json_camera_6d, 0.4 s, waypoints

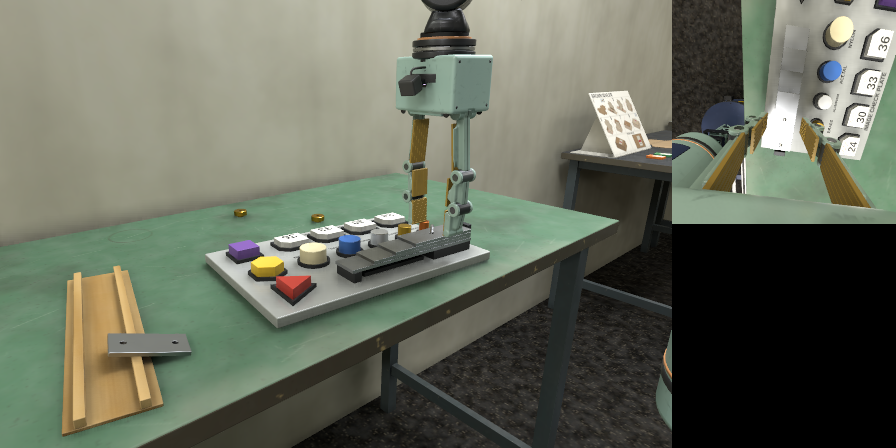R 159 -16 754, 2 95 31, -56 -25 79, 66. Base. Camera 1153, 0 -95 -31
{"arm": {"position": [0.159, -0.016, 0.754], "rotation": [-0.826, 0.188, -0.532, -0.564, -0.250, 0.787], "gripper": 0.066}, "base": [0.000, 0.000, 0.000]}

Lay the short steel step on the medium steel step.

{"arm": {"position": [0.035, -0.007, 0.664], "rotation": [-0.853, 0.091, -0.515, -0.519, -0.255, 0.816], "gripper": 0.066}, "base": [0.000, 0.000, 0.000]}
